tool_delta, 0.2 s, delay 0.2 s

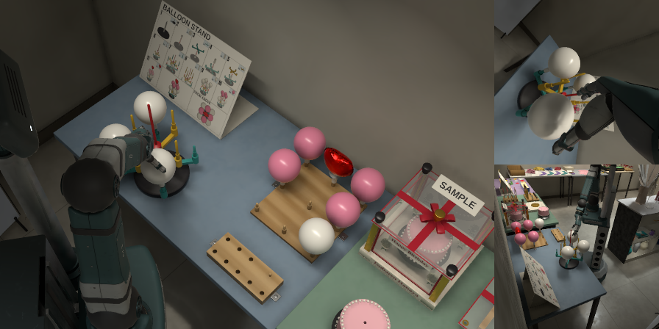R -249 1326 978, 38 91 18, -46 2 89, 96, tips 15 -12 123, 21 106 124, 4 106 125. Base. Camera 1597, 1 82 58, 100 -1 0

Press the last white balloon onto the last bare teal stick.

R470481477502499504499t500500500i500500500m500500500 B500500500
